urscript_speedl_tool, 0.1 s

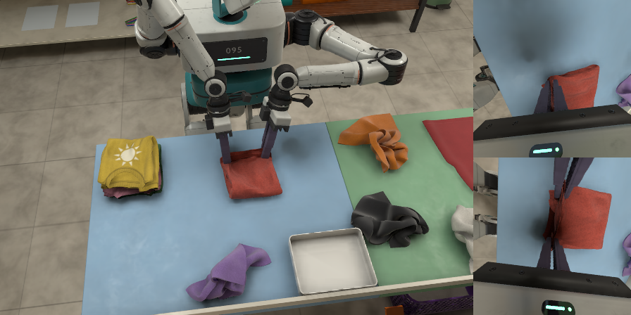R -41 1097 819, 10 95 -28, 15 -30 -94, 7. L 78 1093 836, -20 92 -32, 24 -28 -93, 8. Base. Camera 1115, -1 80 60, 100 1 0

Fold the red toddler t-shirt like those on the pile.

speedl(in_tool([0.002, 0.006, -0.019, 0.00, 0.00, 0.00]), a=5) # right
rq_move(226) # right
speedl(in_tool([-0.005, 0.004, -0.016, 0.00, 0.00, 0.00]), a=5) # left
rq_move(211) # left
set_base([0.000, 0.000, 0.00])
